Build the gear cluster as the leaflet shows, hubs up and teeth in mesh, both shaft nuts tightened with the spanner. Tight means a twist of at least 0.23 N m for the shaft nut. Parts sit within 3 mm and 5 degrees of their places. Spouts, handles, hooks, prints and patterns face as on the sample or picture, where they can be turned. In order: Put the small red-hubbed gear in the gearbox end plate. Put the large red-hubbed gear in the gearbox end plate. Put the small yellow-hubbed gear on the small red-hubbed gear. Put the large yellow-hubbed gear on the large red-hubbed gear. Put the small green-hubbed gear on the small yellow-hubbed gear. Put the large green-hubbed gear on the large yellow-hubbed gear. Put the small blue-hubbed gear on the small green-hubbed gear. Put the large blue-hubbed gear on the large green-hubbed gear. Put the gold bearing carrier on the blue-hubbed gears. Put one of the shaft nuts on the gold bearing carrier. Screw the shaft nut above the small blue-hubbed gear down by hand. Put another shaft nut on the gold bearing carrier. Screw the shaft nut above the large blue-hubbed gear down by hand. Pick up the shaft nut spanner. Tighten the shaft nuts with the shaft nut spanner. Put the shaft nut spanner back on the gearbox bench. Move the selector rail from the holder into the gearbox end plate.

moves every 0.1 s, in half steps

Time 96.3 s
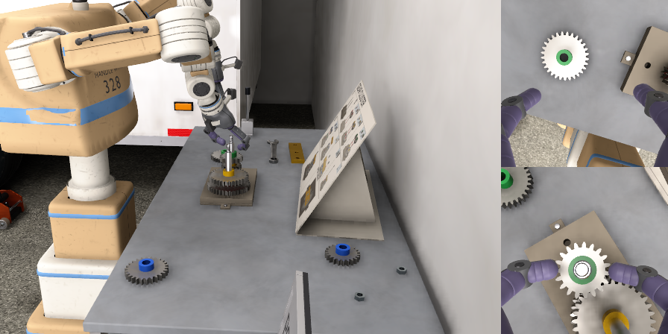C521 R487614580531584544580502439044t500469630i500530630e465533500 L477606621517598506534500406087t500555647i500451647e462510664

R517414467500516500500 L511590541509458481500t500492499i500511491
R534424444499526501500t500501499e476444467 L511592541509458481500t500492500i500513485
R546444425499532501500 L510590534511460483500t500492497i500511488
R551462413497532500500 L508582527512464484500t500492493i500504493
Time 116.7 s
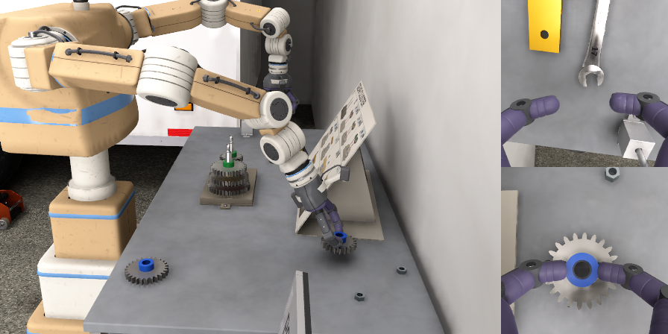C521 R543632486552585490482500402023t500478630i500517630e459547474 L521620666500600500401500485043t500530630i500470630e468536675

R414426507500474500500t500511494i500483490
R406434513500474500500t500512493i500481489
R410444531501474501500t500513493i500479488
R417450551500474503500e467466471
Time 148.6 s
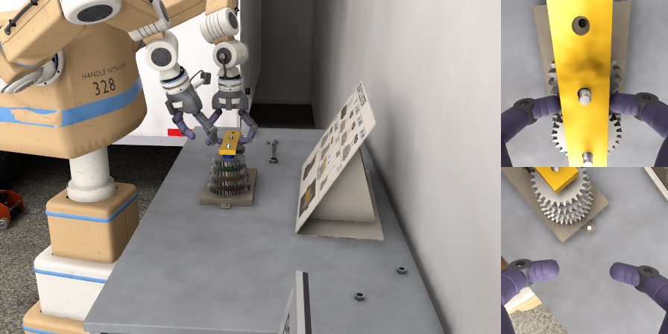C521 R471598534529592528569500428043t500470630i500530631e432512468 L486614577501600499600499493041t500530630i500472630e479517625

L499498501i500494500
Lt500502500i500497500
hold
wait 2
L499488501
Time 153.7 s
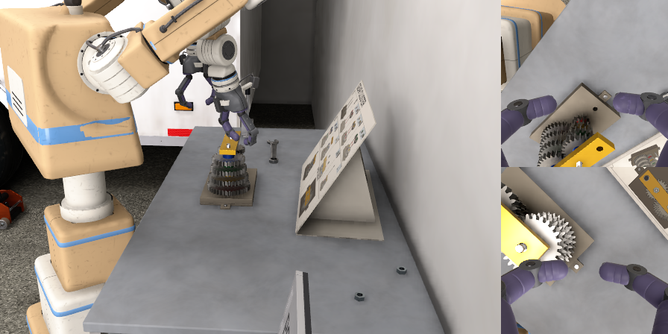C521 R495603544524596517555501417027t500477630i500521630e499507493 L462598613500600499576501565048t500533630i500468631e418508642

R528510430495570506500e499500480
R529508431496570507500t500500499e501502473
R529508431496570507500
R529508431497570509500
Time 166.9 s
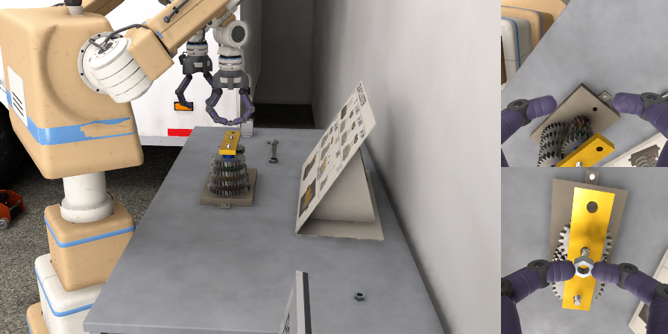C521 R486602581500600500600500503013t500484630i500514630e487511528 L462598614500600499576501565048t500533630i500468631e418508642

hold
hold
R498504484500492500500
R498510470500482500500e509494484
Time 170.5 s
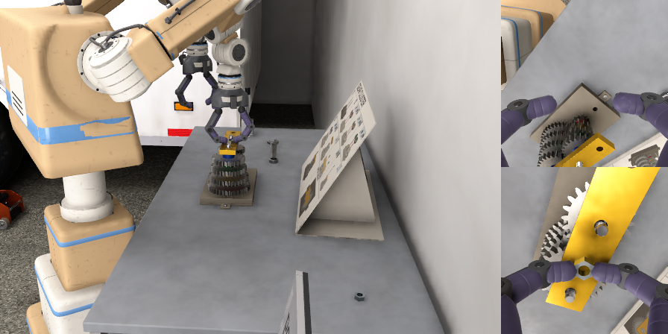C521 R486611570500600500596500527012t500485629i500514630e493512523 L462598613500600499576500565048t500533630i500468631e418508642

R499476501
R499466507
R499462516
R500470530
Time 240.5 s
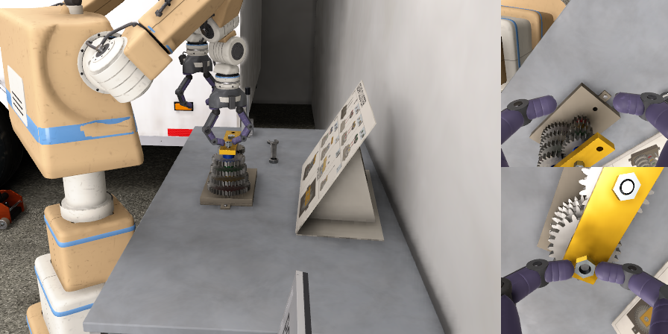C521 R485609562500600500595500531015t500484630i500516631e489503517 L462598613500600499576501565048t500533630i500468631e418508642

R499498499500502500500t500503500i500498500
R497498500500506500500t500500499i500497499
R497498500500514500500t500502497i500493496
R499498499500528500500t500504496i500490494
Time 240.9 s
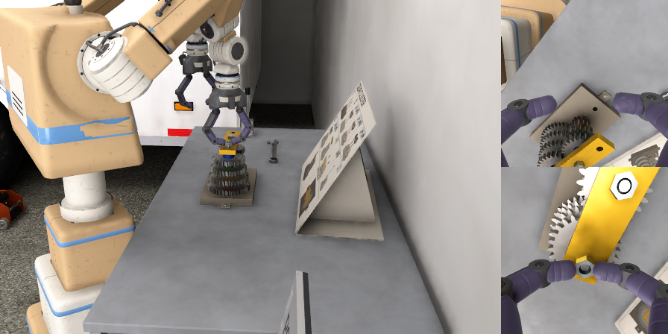C521 R485609562500600500596500526013t500485630i500515631e489504518 L462598613500600499576501565048t500533630i500468630e418508642

R497498497500564500500
R497498497500600500500t500505498i500490496
R496498499500618500500e511514497
R496498499501622499500
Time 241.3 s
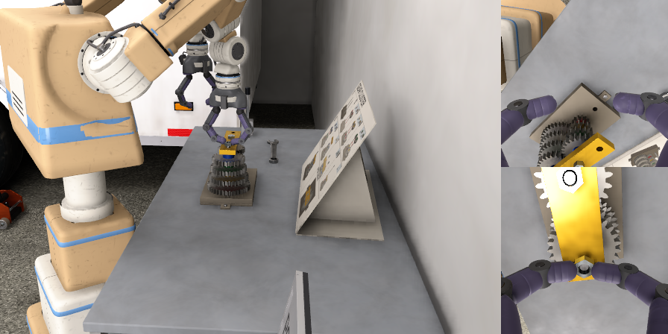C521 R485609562500600500594500465011t500486629i500514630e491506517 L462598613500600499576501565048t500533630i500468630e418508642

R496498499501622499500
R496500499500620500500
R496500499500622500500e511514502
R497500500500622500500
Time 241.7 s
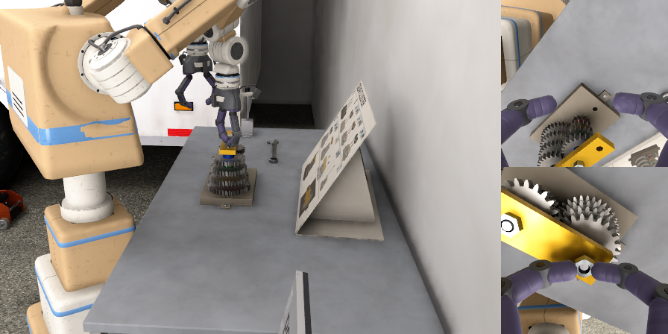C521 R485609562501600500531500405011t500486629i500514630e494509516 L462598613500600499576500565048t500533630i500468630e418508642

R497500500500620500500
R497500500500620500500
R497500500500622500500e510516501
R497500500500622500500
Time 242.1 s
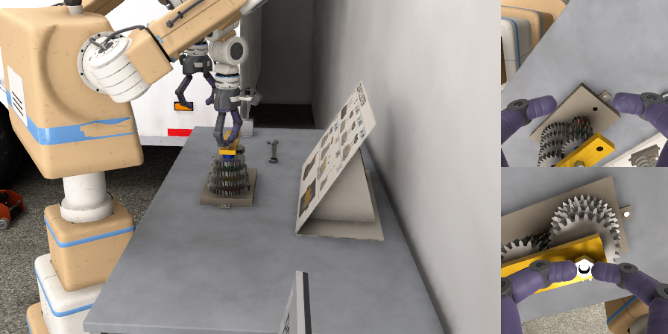C521 R485609562500600500448500415011t500486629i500514630e496512515 L462598613500600499576501565048t500533630i500468630e418508642

R497500500500622500500
R499500499500622500500
R499500499500620500500e507514501
R499500499500624500500
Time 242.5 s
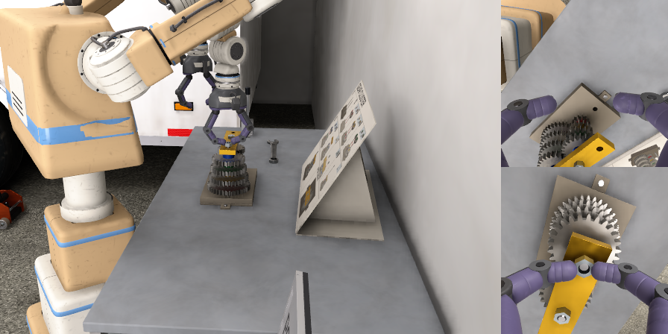C521 R485609562500600500401500487011t500485629i500513630e498515515 L462598613500600499576501565048t500533630i500468631e418508642

R499500499499620499500
R499500499500622500500
R499500499500622500500e507516501
R499500499500624500500
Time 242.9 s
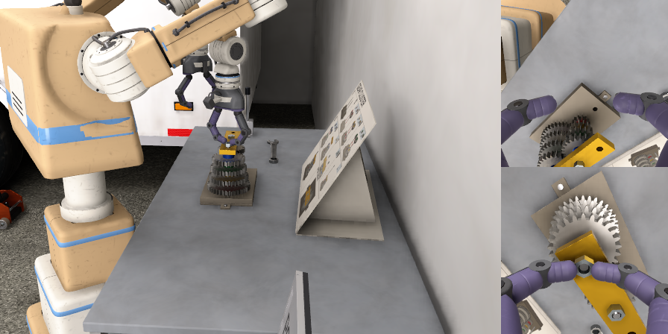C521 R485609562500600500426500568011t500485629i500513630e500518515 L462598613500600499576501565048t500533630i500468631e418508642

R497500497500622500500
R497500497500622500500e500500500
R497500497500624500500
R497500497500616500500i500490494e501504501
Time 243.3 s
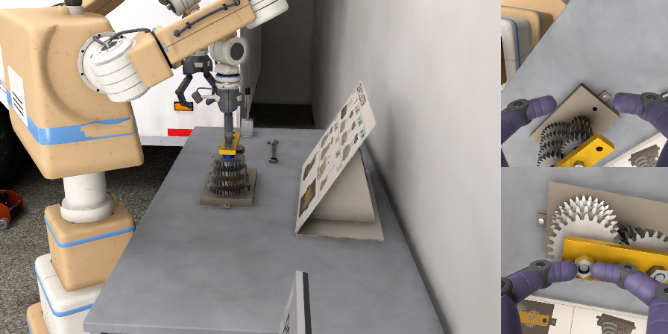C521 R485609562500600500505500600011t500485629i500513630e501519515 L462598613500600499576501565048t500533630i500468631e418508642

R497500497500574500500
hold
R497498497500504500500
hold
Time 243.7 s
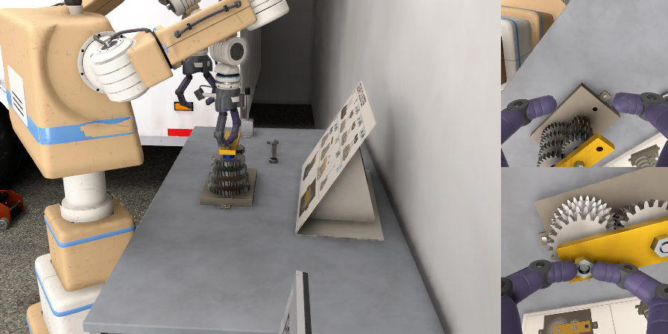C521 R485609562500600500538500593011t500486629i500514630e501520515 L462598614500600499576501565048t500533630i500468631e418508642

Rt500503499i500492496
Rt500501500i500497499
R497500497501494499500t500499500i500501500
R497500497501484499500t500497500i500503500
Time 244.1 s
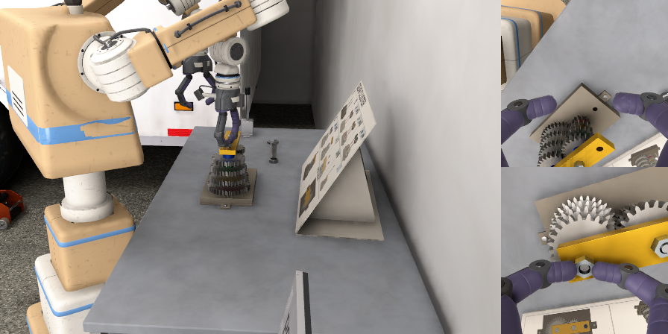C521 R485609562500600500535500594013t500485629i500515630e501520514 L462598613500600499576500565048t500533630i500468631e418508642

R497498497500470500500t500495501i500505500
R499498499500436500500t500496500
R497498500500400500500
R497498500499382499500e489484506
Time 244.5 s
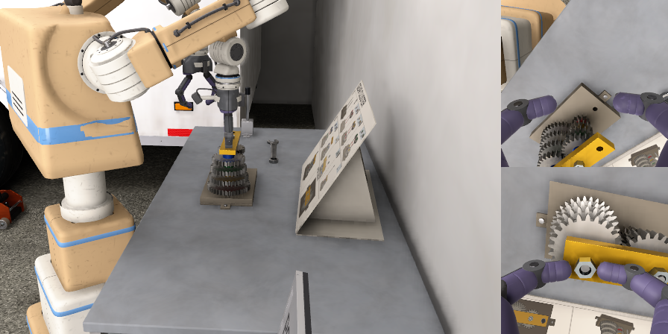C521 R485610562500600500482500598022t500481629i500519630e501519515 L462598613500600499576501565048t500533630i500468631e418508642

R497498500499380499500
R499496499500380500500t500500501
R499496499500380500500e492486503
R499498499500378500500
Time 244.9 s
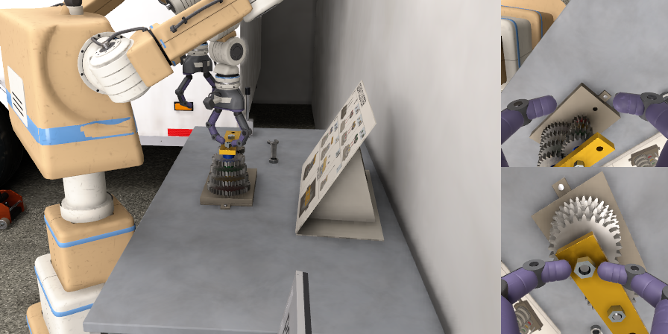C521 R485609562500600499413501549022t500480630i500519631e498515515 L462598613500600499576501565048t500533630i500468631e418508642

R497498500500380500500
R497498500500382500500e487484505
R499496499500382500500
R499496499499378499500
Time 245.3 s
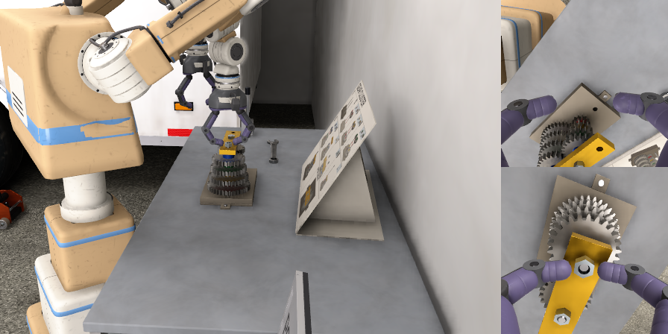C521 R485609562500600500406500465022t500480630i500519631e496512516 L462598613500600499576501565048t500533630i500468631e418508642

R499498499499378499500
R497498500500380500500
R499498499500378500500e489484503
R497498497500380500500
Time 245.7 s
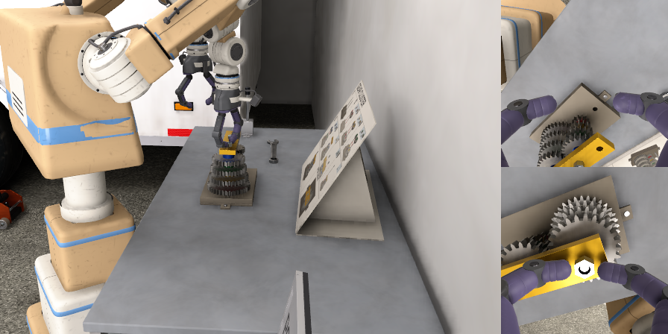C521 R485610562501600500467500406022t500480630i500519631e494509516 L462598613500600499576501565048t500533630i500468631e418508642

R497496497500378500500
R497498500500380500500
R500498500500378500500e486486506
R499496499500380500500
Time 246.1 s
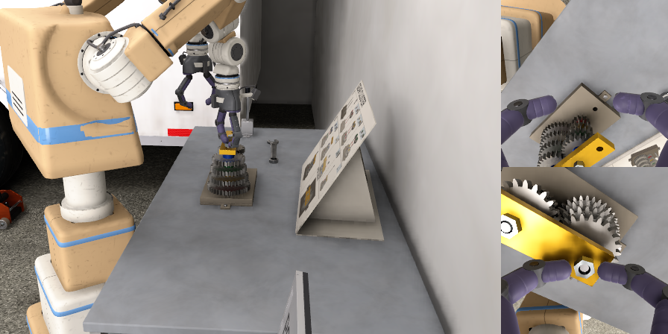C521 R485610562501600500551500414022t500480630i500519631e491506517 L462598613500600499576501565048t500533630i500468631e418508642

R497496497500380500500
R497498500500380500500e500502500
R497498500500380500500
R499498499500380500500
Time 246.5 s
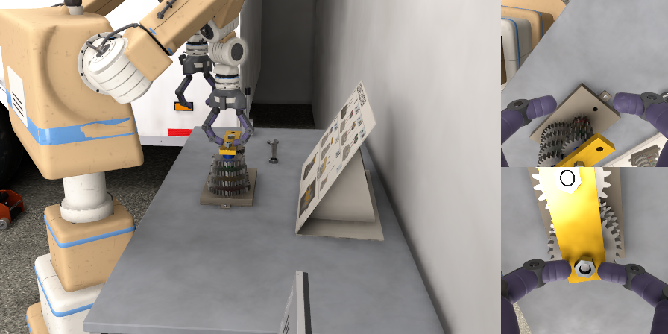C521 R485609562500600500599500484022t500480630i500519631e490505517 L462598613500600499576501565048t500533630i500468631e418508642

R499496499500386500500
R499498499500430500500
R497498500500474500500
hold
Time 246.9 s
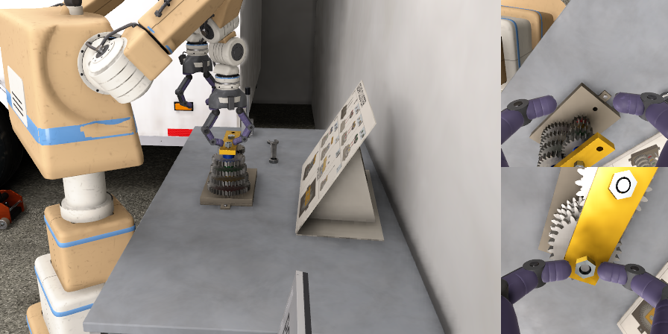C521 R485609562500600500596500526022t500480630i500519631e489503518 L462598613500600499576500565048t500533630i500468631e418508642

R499498499500500500500
hold
Rt500505500i500495500
hold
Rt500504500i500495500
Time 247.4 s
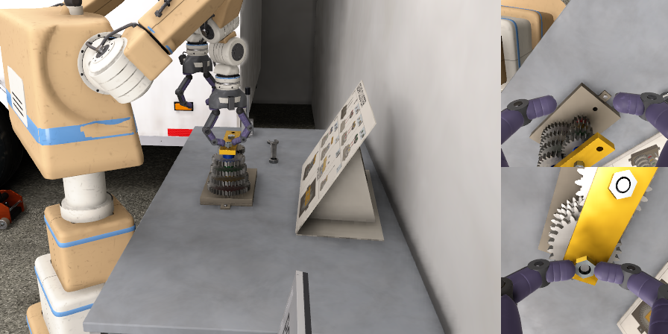C521 R485610562500600500596500526015t500484630i500516631e489503518 L462598613500600499576501565048t500533630i500468631e418508642

R499496499500502500500t500498500i500499500
R499496499500504500500t500500499i500496498
R497498500500514500500t500504497i500493496
R496498499500530500500t500506497i500490495
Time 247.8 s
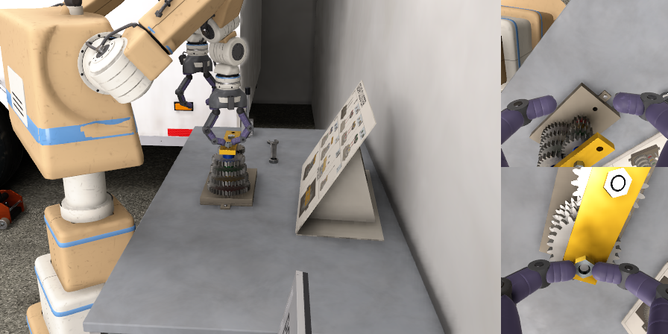C521 R485609562500600500598500519012t500485629i500514630e489504517 L462598613500600499576501565048t500533630i500468630e418508642

R496498499500566500500
R496498499500598500500t500505498i500490495
R499498499500618500500e511512500
R496498499500620500500
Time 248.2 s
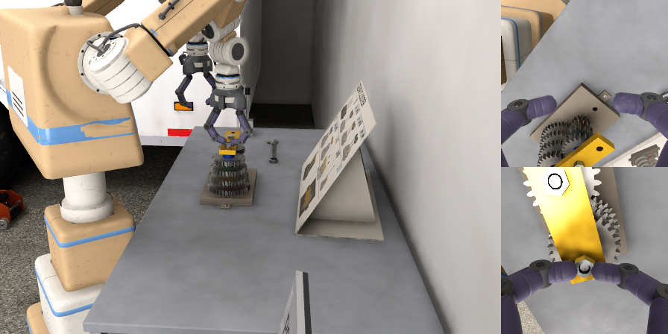C521 R485609562500600500587500451011t500486629i500514630e491505517 L462598613500600499576500565048t500533630i500468630e418508642

R496500499501624499500
R497500500500624500500
R497500500500622500500
R497500500500620500500e510514501
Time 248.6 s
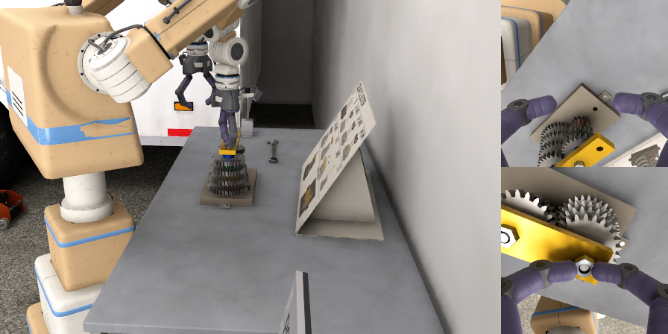C521 R485609562500600500517500401011t500486629i500514630e494509516 L462598613500600499576500565048t500533630i500468631e418508642

R497500500500622500500
R499500499500620500500
R499500499500622500500
R499500499500620500500e509516503
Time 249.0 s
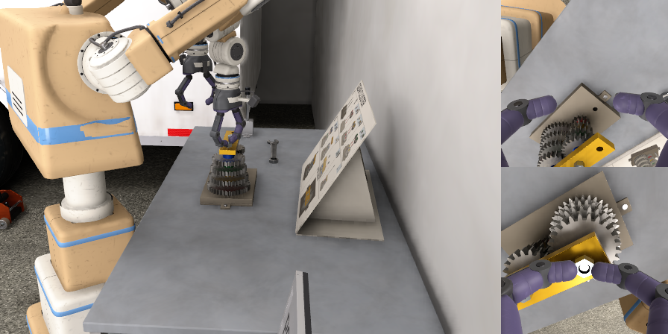C521 R485609562500600500435500424011t500486629i500514630e496512515 L462598613500600499576501565048t500533630i500468630e418508642

R499500499499622499500
R499500499499622499500
R499500499500620500500
R499500499501622499500e510516498
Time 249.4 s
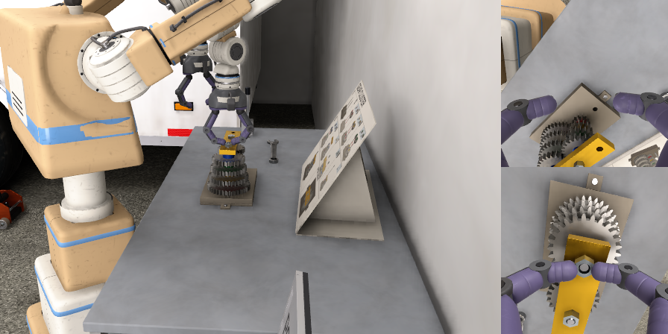C521 R485609562500600499400500502011t500486629i500514630e498515515 L462598613500600499576501565048t500533630i500468631e418508642

R499500499501624499500
R497500497500622500500
R497500497500624500500
R497500497500620500500e507514501
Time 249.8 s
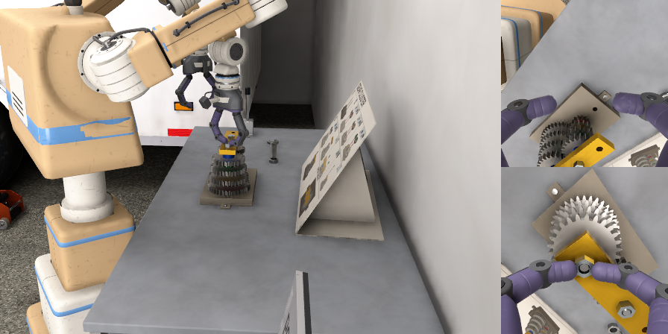C521 R485610562500600499439501579011t500486629i500514630e500518515 L462598614500600499576501565048t500533630i500468631e418508642

R497500497500622500500
R497500497500620500500e500500500
R497500497500624500500
R497500497501612499500e501502499
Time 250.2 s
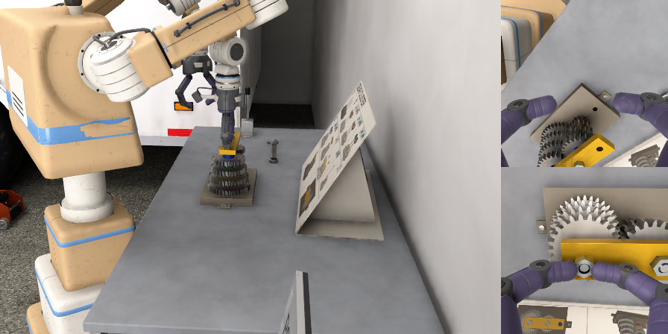C521 R485610562500600499521501598011t500486629i500514630e501519515 L462598614500600499576501565048t500533630i500468631e418508642

R497500497501572499500
R497500497500528500500
hold
R497500497500500500500
hold
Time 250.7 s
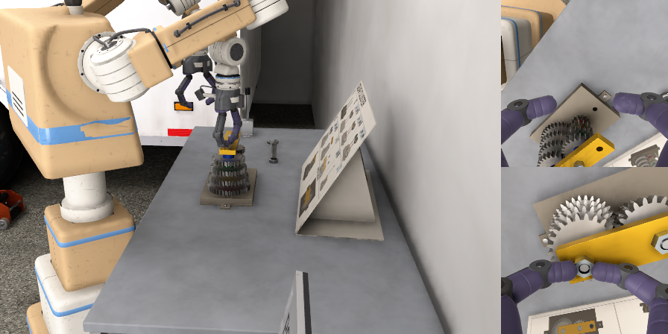C521 R485610562500600500542500591011t500486629i500514630e501519515 L462598614500600499576501565048t500533630i500468631e418508642

hold
R497498497500498500500t500504498i500492496
R497498497500494500500t500501499i500497499
R497500497500486500500t500499500i500501500
R497500497500470500500t500496500i500503500
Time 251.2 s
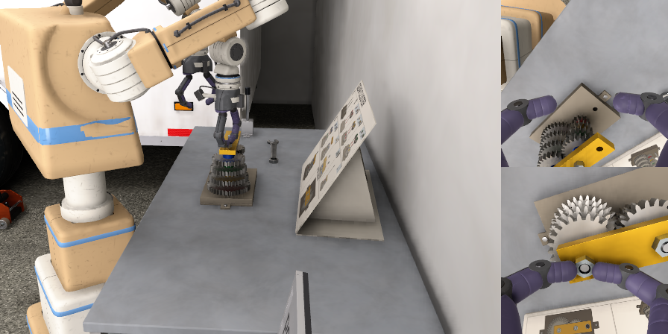C521 R485610562500600500536500593013t500485629i500515630e501519515 L462598613500600499576501565048t500533630i500468631e418508642

R499498499500434500500t500495501i500504500
R497498500500400500500
R497498500500382500500i500502500
R497498500500382500500e490484505
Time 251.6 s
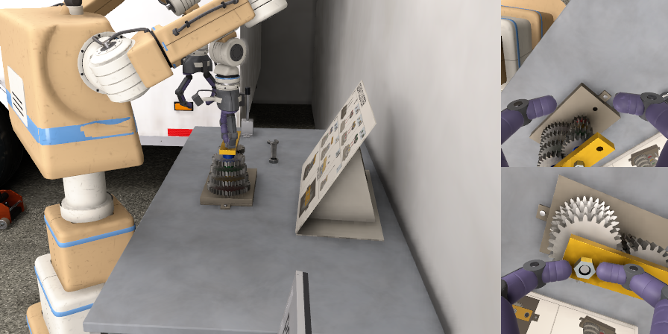C521 R485610562500600499465500594021t500481630i500518630e500518515 L462598613500600499576501565048t500533630i500468631e418508642

R499496499500382500500
R499496499500382500500i500501500
R497498500500380500500e490486505
R497498500500378500500
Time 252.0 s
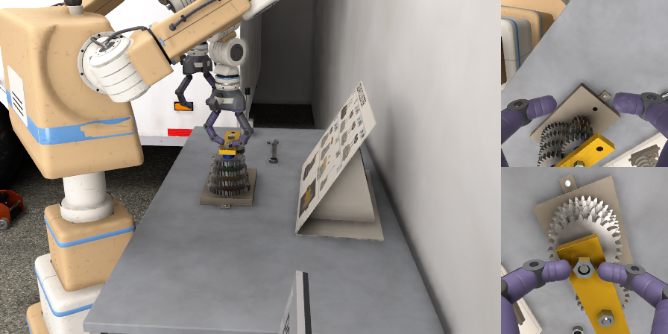C521 R485610562500600499406500535022t500480630i500519630e498514516 L462598613500600499576501565048t500533630i500468631e418508642

R499496499500380500500
R499498499500378500500
R499498499500382500500e486484506
R497498500500380500500
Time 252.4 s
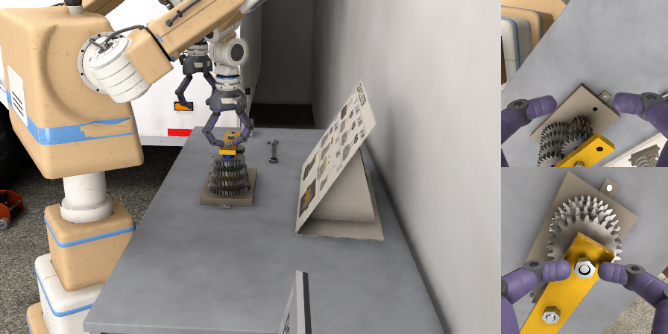C521 R485610562500600499413500450022t500480630i500519630e496511516 L462598613500600499576501565048t500533630i500468631e418508642

R496496499500382500500
R497496497500380500500
R499498499501380499500e487486505
R499498499501380499500
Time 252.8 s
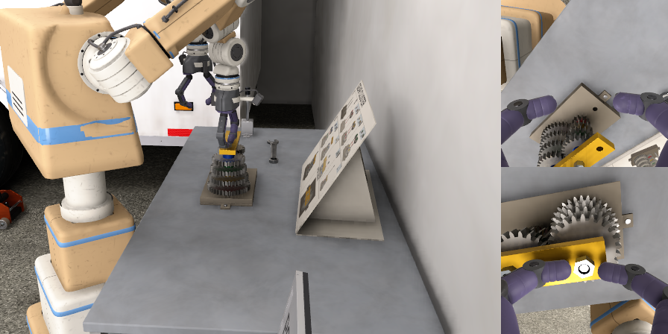C521 R485610562501600500483500401022t500480630i500519630e493508516 L462598613500600499576501565048t500533630i500468631e418508642

R497498500500380500500
R497496500500380500500
R499498499500380500500e486486506
R499498499500380500500
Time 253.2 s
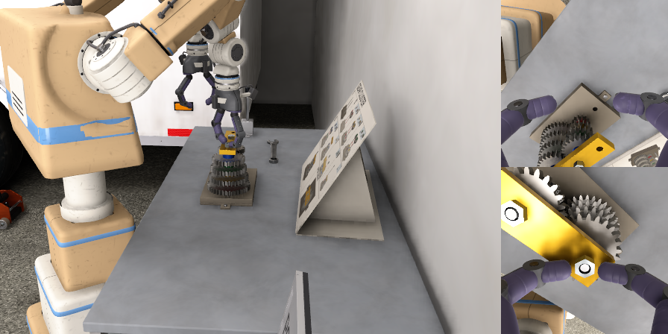C521 R485610562500600500564500423022t500480630i500519630e491505517 L462598613500600499576501565048t500533630i500468631e418508642

R499496499500380500500e499500501
R499496499500378500500
R499498499500380500500e506508500
R499498499500388500500
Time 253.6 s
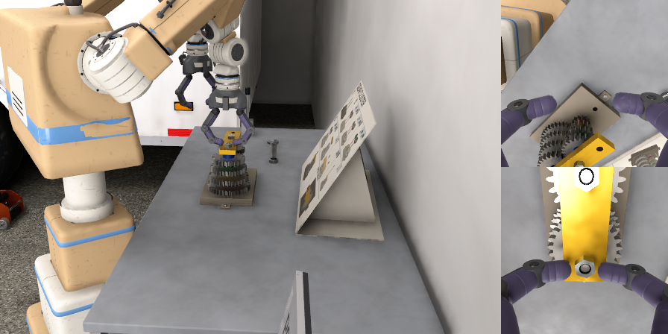C521 R485610562500600500600500500022t500480630i500519630e490505517 L462598613500600499576501565048t500533630i500468631e418508642

R499498499500428500500
hold
hold
hold
Rt500505500i500496500
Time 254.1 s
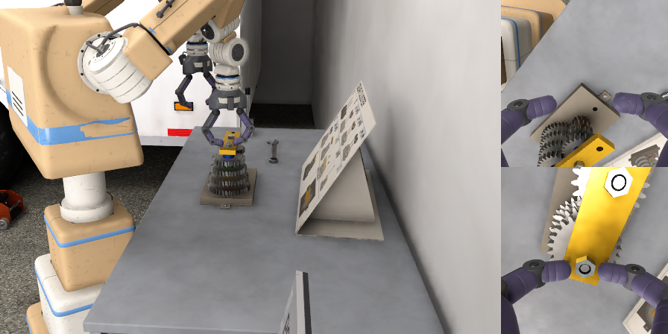C521 R485610562500600500598500521022t500481630i500519630e490504517 L462598613500600499576501565048t500533630i500468631e418508642

hold
Rt500504500i500496500
R499498499500504500500t500503500i500496500
R499498499500514500500t500498500i500500501
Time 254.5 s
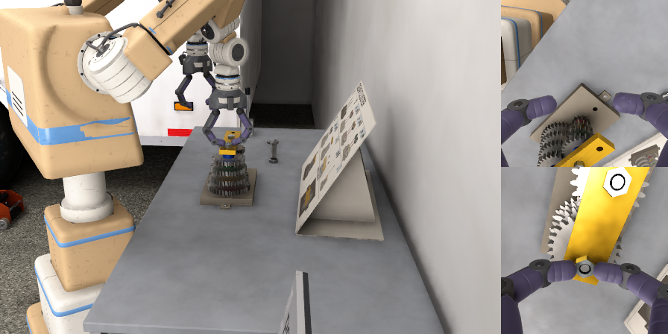C521 R485610562500600500598500519013t500485630i500515630e490504517 L462598613500600499576501565048t500533630i500468631e418508642

R499498499500530500500t500500499i500497499
R497498500500566500500t500503497i500493496
R496498499501600499500t500505497i500491495
R496498499501616499500
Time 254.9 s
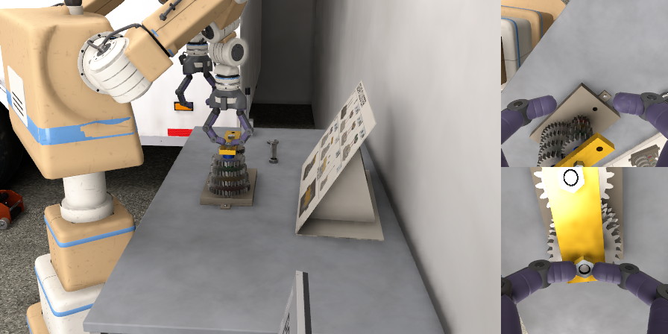C521 R485610562501600501594500465012t500485629i500514630e492506517 L462598613500600499576501565048t500533630i500468630e418508642

R496498499500622500500t500506498i500490495
R499498499500622500500
R499498499500620500500
R497498497500622500500e510514501
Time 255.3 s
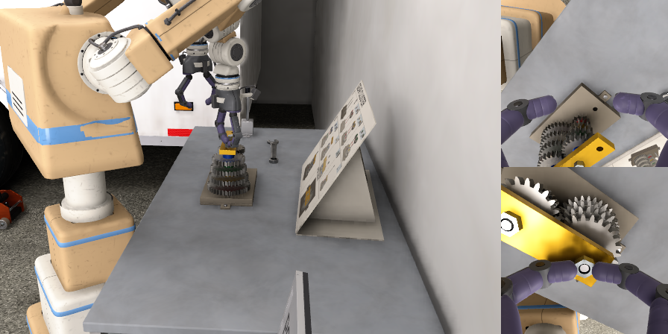C521 R485610562501600500534500406012t500485629i500514630e495510516 L462598613500600499576500565048t500533630i500468631e418508642

R496500499500624500500
R496500499500622500500
R497498500500620500500
R499500499500624500500e507516501
